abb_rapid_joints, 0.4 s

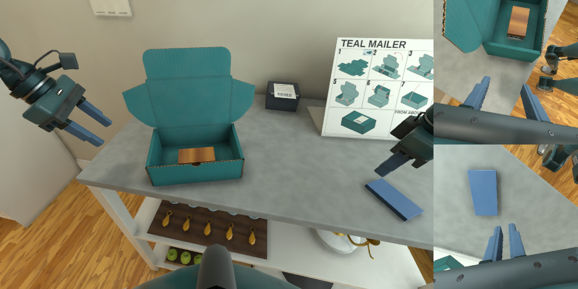R joints 84 85 -73 119 -87 90 1, 383 -368 93, 15 7 -99, -56 83 -2, 12. L joints 60 61 -37 103 -80 94 -48, 461 269 135, 14 -48 -87, -99 -10 -10, 56. Torso joints 331. Base. Head 0 42. Camera 113 0 406, 74 0 -67, 0 -100 0
T_ROB_R: MoveAbsJ [83.8,84.5,-73.2,119.2,-86.6,90.4,0.8], vmax, fine, tool0;
T_ROB_R: g_MoveTo 12.4;
T_ROB_L: MoveAbsJ [59.6,61.3,-37.1,102.5,-79.9,94.0,-48.0], vmax, fine, tool0;
T_ROB_L: g_MoveTo 55.8;
Set_torso [331.0];
Set_base [0.0,0.0,0.0];
Set_head [-0.1,42.0];

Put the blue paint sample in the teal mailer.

T_ROB_R: MoveAbsJ [83.6,86.5,-73.1,119.3,-86.2,89.7,0.6], vmax, fine, tool0;
T_ROB_R: g_MoveTo 0.0;
Set_base [-0.1,0.0,0.0];
Set_head [-0.2,41.9];
